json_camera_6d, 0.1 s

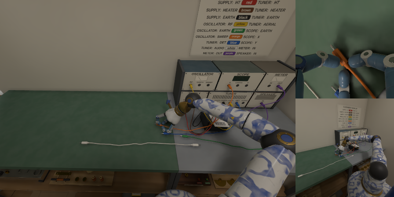R 78 158 781, -55 59 59, 82 51 25, 17, tips 0 -17 133, 15 7 132, -15 7 131. Base. Head 1 39. Camera 620, 0 -78 -63
{"arm": {"position": [0.078, 0.158, 0.781], "rotation": [0.157, -0.618, 0.770, 0.821, 0.515, 0.246], "gripper": 0.017, "thumb": [0.000, -0.017, 0.133], "index": [0.015, 0.007, 0.132], "middle": [-0.015, 0.007, 0.131]}, "base": [0.000, 0.000, 0.000], "head": [0.020, 0.680]}

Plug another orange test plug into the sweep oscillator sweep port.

{"arm": {"position": [0.077, 0.162, 0.783], "rotation": [0.157, -0.618, 0.770, 0.820, 0.517, 0.247], "gripper": 0.013, "thumb": [0.000, -0.016, 0.133], "index": [0.011, 0.007, 0.133], "middle": [-0.012, 0.006, 0.132]}, "base": [0.000, 0.000, 0.000], "head": [0.020, 0.682]}
